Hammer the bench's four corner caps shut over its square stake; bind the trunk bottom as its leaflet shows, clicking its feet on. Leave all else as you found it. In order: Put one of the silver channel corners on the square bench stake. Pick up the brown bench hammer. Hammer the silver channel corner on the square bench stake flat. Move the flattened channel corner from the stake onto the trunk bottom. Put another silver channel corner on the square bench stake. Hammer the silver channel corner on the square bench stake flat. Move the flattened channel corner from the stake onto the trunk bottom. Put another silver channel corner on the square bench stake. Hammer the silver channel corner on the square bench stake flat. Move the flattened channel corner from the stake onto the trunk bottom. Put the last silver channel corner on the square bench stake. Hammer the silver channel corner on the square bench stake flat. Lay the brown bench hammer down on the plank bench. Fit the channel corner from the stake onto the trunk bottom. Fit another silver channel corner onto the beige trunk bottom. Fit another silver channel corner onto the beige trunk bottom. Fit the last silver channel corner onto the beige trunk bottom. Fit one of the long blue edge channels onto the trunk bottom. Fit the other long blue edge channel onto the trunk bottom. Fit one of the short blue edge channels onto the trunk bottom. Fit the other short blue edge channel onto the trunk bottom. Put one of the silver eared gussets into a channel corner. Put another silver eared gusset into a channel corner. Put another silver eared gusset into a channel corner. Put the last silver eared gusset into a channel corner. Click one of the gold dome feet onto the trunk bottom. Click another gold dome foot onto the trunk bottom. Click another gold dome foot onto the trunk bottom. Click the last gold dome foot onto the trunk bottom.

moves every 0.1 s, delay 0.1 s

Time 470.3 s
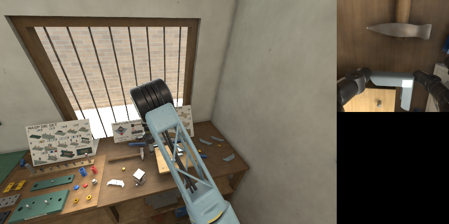C533 R465698423500600500474500597071t500451676i530594676m500545678r470595677e488548343 E488533

hold
R503501497500500499500
R505501494
R506501493501500499500
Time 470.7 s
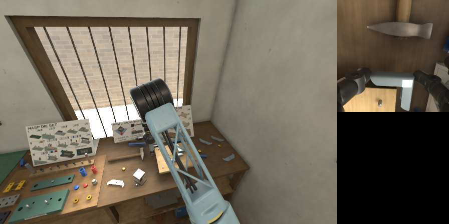C533 R466698422501600500474500597071t500451676i530594676m500545678r470595677e488547343 E488533

R505501494
R504500495
R504500494
R504500494
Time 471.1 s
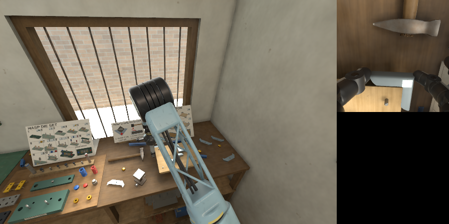C533 R468698419501600501474499597071t500451676i530594676m500545678r470595677e488546341 E488533

R504500494
R504500495
R504500495
R502499496
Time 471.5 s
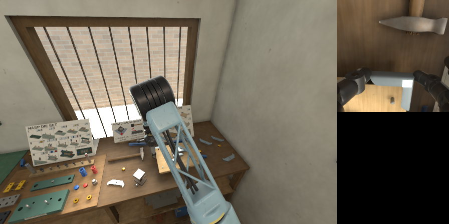C533 R470698417501600501474499597071t500451676i530594676m500545678r470595677e489544340 E488533

Rt500507499m500490499
Rt500502500m500497500
R501500500t500499500m500499500
Rm500500499
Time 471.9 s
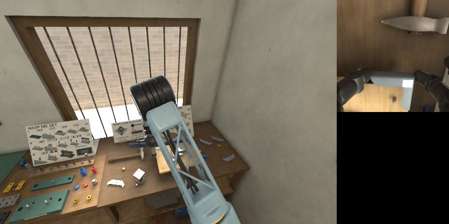C533 R470698417501600501474499597073t500451676i530594676m500547678r470595677e489544340 E488533

Rt500488501i500529481m500496500r500529481
Rt500491501i500525485m500491500r500525485
Rt500497501i500511494m500486499r500510494
Rt500501500i500493505r500494504
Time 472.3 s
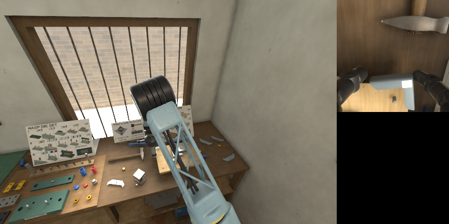C533 R470698417501600501474499597078t500442677i530617663m500543678r470617663e489544340 E488533

R500500499i500492506
Rt500503499i500511491m500511500r500512490
R499500498m500513500r500514489
R494499498m500514500
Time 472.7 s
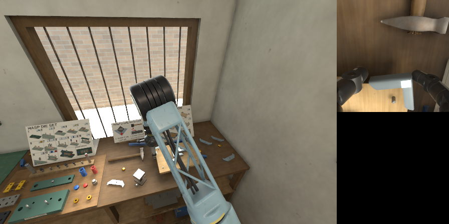C533 R470698417501600501474500597078t500445676i530617663m500546678r470617663e489544340 E488533

R488499497500500501500i500505496m500505500
R492500490m500499500e497498494
R499500484500500501500e500494491
R505499483e502492492
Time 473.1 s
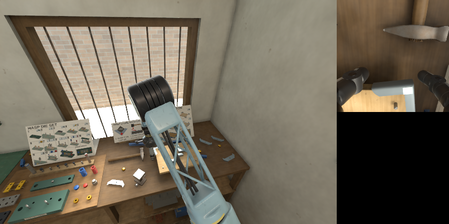C533 R467698413500600501474499597084t500446676i530625657m500553678r470624657e488543338 E488533

R508499488e504493495
R510500494
R510500499
R509500501
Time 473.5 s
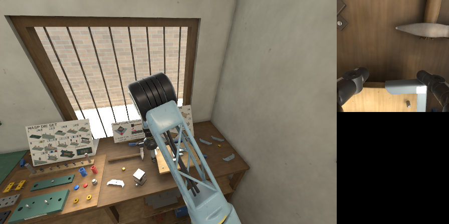C533 R471698410500600501474499597084t500446676i530625657m500553678r470624657e490541337 E488533

R506500501
R503500501
R501499500
R498496499
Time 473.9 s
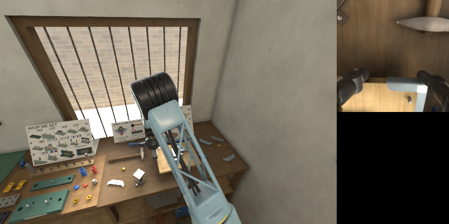C533 R472698410500600501474499597084t500446676i530625657m500553678r470624657e491541337 E488533

R495492498m500499500
R494487499
R495485499
R497484500
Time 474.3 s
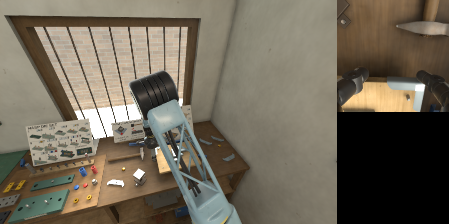C533 R470694410500600501474499597083t500446676i530625657m500552678r470624657e491539335 E488533

R498485500
R499490500
hold
hold
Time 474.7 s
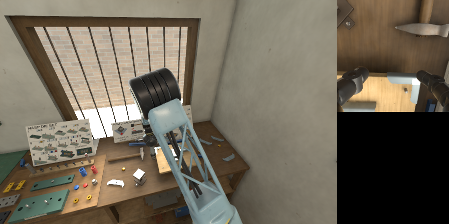C533 R470689410500600501474499597083t500446676i530625657m500552678r470624657e492537332 E488533

hold
R500489499t500497500m500503500
R501478499500498500500
R504476498500489500500t500497500
R508485498499478500500
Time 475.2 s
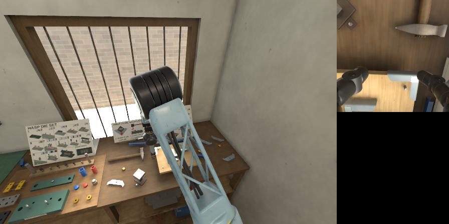C533 R470685409500600501473499596086t500445676i530625657m500554678r470624657e494534330 E488533

R511491497499469500500
R513493496499465500500
R513494495500464500500
R513497496500464500500e518494501
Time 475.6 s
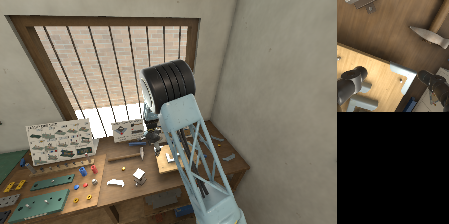C533 R474680408500600500438500578088t500443676i530625657m500555678r470624657e502530330 E488533

R513498496499464500500e518495502
R512498495499463500500e519495503
R512498496499463500500e519495504
R512499496500464500500
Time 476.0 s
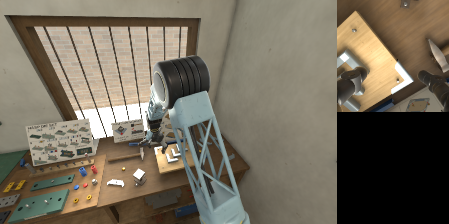C533 R479678406500600500404500529088t500443676i530625657m500555678r470624657e512527331 E488533

R511500496500464500500
R511500496499464500500
R511500496499463500500
R511500496500463500500
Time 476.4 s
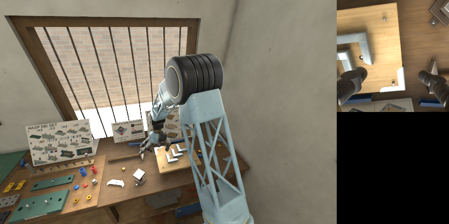C533 R483678405500600500401500484088t500443676i530625657m500555678r470624657e517526332 E488533

R511500496500464501500
R511500496499464500500
R512500496499464500500
R512500495500464500500
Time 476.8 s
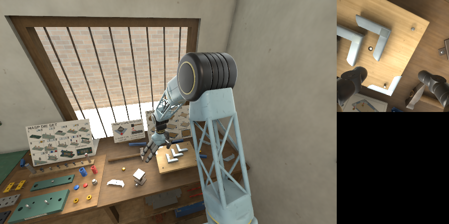C533 R489678403500600500428500431088t500443676i530625657m500555678r470624657e527525334 E488533

R512500496500464501500e516498500
R512501496500463500500
R513501495500463500500
R514501494500464500500
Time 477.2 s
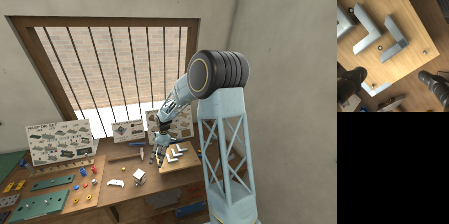C533 R494679401500600500473500404088t500443676i530625657m500555678r470624657e534524334 E488533

R514502495499466500500
R513505496499470500500
R508510497500479500500
R504512499500487500500
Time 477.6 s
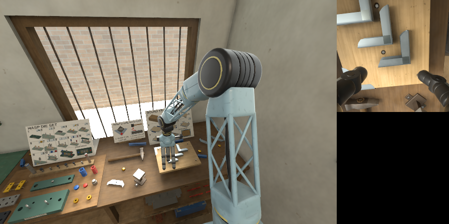C533 R499680399500600500519500402088t500443676i530625657m500555678r470624657e541524335 E488533

R500509500
hold
hold
hold
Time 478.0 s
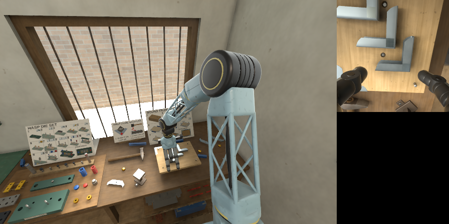C533 R499683399500600500527500404088t500443676i530625657m500555678r470624657e541526337 E488533

R497508499
R494516498
R493519498
R495515498
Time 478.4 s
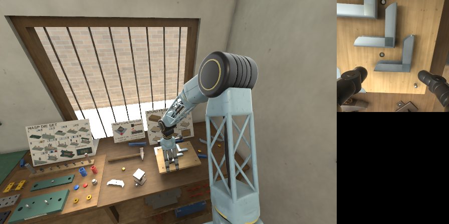C533 R498686399500600500527500404088t500443676i530625657m500555678r470624657e540527340 E488533

R498513498
R500511500
R501507500
Rt500502500m500498500
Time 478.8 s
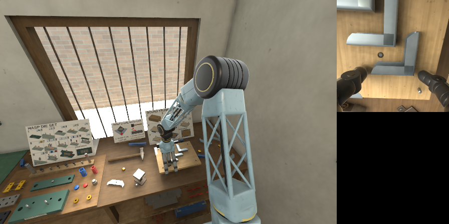C533 R497693399500600500526500404088t500443676i530625657m500555678r470624657e538530344 E488533

Rt500505500m500495500
Rt500509500m500492500
Rt500510500m500490500
Rt500503500i500499501m500495500r500499501
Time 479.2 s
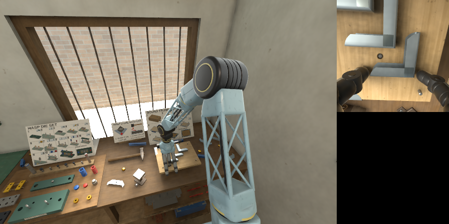C533 R497693398500600500526500404078t500448676i530625657m500549678r470624657e538530344 E488533

Rt500506499i500496503m500491499r500494505
R500500500t500508499i500492507m500488498r500493506
R500495500i500493506r500492506
R500490500t500509499i500492506m500487498r500492506
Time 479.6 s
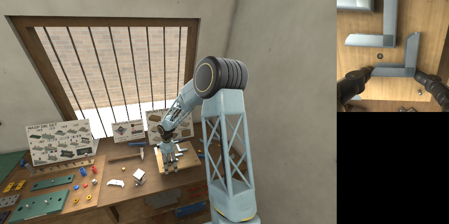C533 R497693398500600500526500404072t500451676i530620661m500546678r470619662e538530343 E488533

R500486500i500492506r500492506
R500484499i500492506r500492505
R497478496i500492505r500492505
R492474489i500494504r500492505
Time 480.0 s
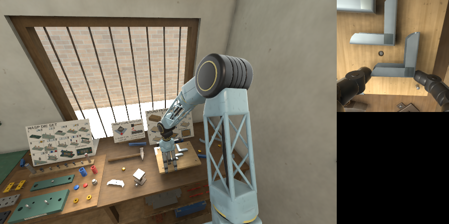C533 R497687398500600500526500404071t500451676i530611668m500546678r470609669e540526338 E488533

R480479474r500492505
R470489461i500496502r500492505
R464503454i500498501r500494503e478492482
R466515455i500498501e474498491
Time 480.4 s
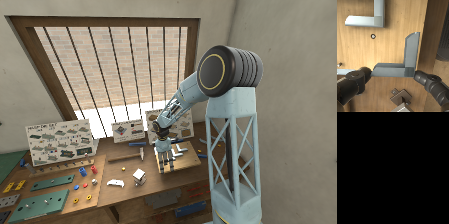C533 R490680389500600500526500404071t500451676i530605672m500546678r470601674e537522331 E488533

R475530467i500497501e474507508
R485539480r500498501
R494537492i500497502r500498501
R499528497i500495502
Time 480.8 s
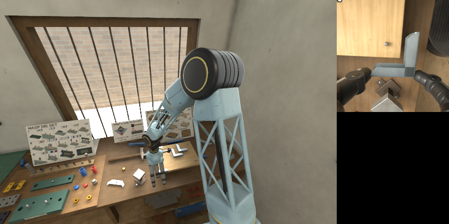C533 R479693374501600500526500404071t500451676i530600674m500546678r470596676e524526335 E488533

R500514499
Ri500498500r500499500
Ri500498501
hold
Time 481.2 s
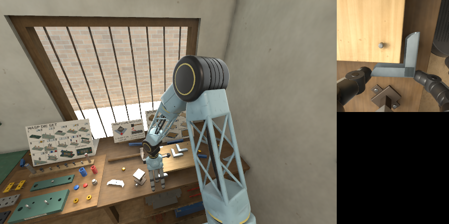C533 R479698374500600500526500404071t500451676i530596675m500546678r470595676e523528337 E488533

R501500501
R502499504501501499500
R503498507
R502498509500501499500
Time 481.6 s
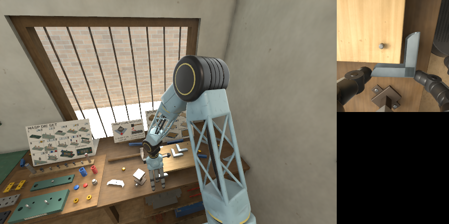C533 R479698374501600500526500403071t500452676i530595677m500546678r470595676e522528337 E488533

R502500509
R500500508
R500499508
R501499508
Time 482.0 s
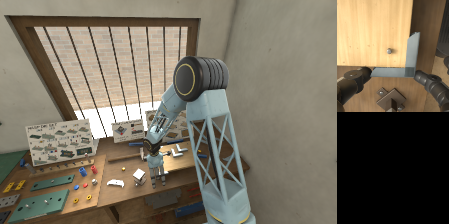C533 R480697378502600500525500403071t500452676i530594677m500546678r470595676e523529339 E488533

R501500508
R501499505
R501499502501500500500
hold
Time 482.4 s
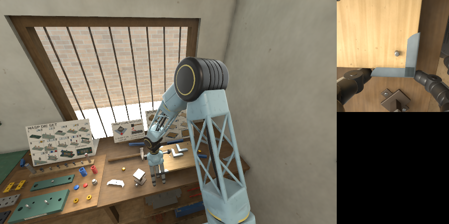C533 R480697380502600500525499403071t500452676i530594677m500546678r470595676e524530340 E488533

R499500500
R494500498500499501500
R488500497
R487499504500499501500
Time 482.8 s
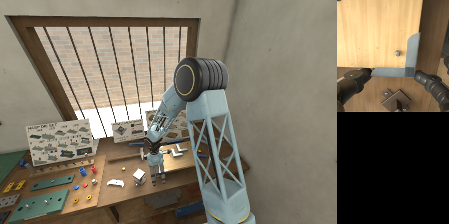C533 R479698380501600501525500403071t500452676i530594677m500546678r470595676e523530340 E488533

R491500513
R497500518
R501500516500500501500m500490499
R506500514
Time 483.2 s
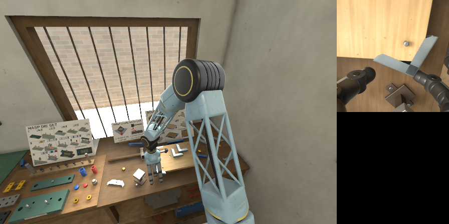C533 R475697383501600500526500403066t500459675i530594677m500547677r470595676e523531342 E488533

R510501511
R510500509t500489501i500524486m500495500r500523486
R508500508t500486501m500494500
R506500506i500520487m500491500r500519488
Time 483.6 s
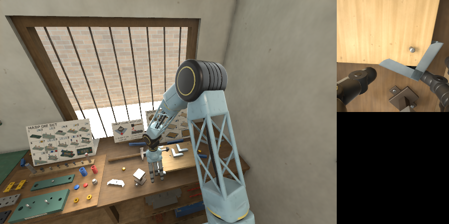C533 R477697386500600500525500403077t500458675i530600674m500558678r470600674e525532344 E488533

Ri500508493m500486500r500512491
Ri500506495m500482500r500508493
R500500500500500500500i500505496m500480500r500506495
Rm500478500
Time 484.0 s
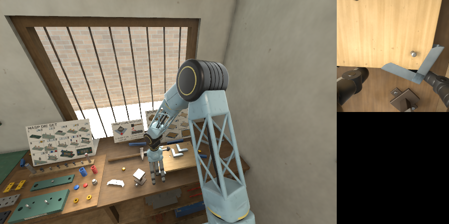C533 R478697387500600500525500403094t500446676i530619662m500563678r470622659e525532344 E488533

Ri500504496m500477500
Rm500477499
Ri500504496m500476499
Rm500476498
Rm500475498
Rm500474498
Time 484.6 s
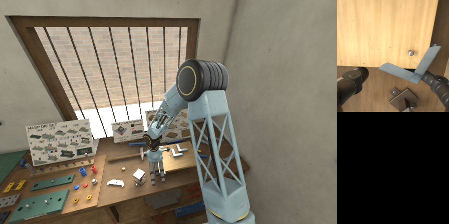C533 R478698386500600499524499403089t500446676i530621660m500558678r470625657e525532344 E488533

Rm500473497
Ri500505496m500472497
Rm500471497
Ri500503498m500471497
R501499503m500470497
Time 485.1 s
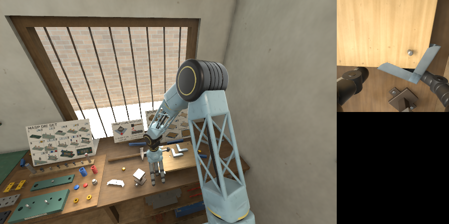C533 R478698385500600499524499403088t500446676i530625657m500557678r470625657e525532344 E488533

R500499500m500469496
R499499497
R499499496m500472496
R499499495
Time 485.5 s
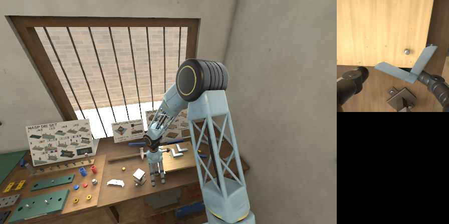C533 R478698384500600499524499403081t500446676i530624658m500550678r470625657e525531343 E488533

R499499495m500480497
R494500497m500484497
R488500501m500490498
R484499505m500495499
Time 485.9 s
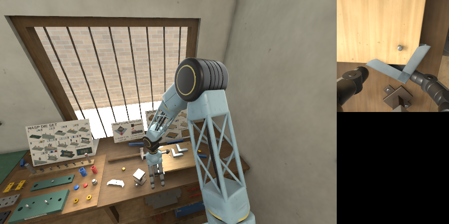C533 R476698381500600500525500403067t500446676i530624658m500536676r470625657e523531342 E488533

R485499508m500501500
R487500511m500506501
R489501512m500514502
R492500515m500515502
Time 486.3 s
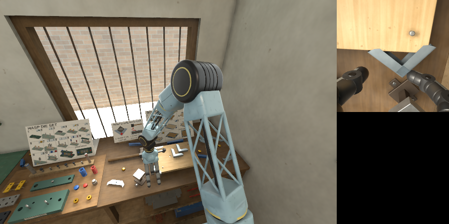C533 R470698384500600500525500403069t500446676i530624658m500538677r470625657e521533344 E488533

R496500516m500514501
R499500517m500507500
R500500517m500503500
R501500514
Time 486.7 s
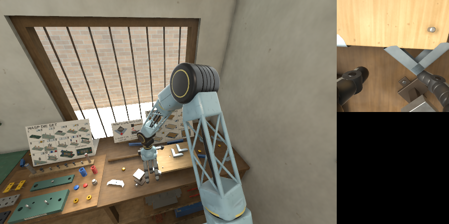C533 R468697391500600499525499403090t500446676i530624658m500558678r470625657e521536347 E488533

Rm500492500
Rm500486500
Rm500483500
Rm500481500
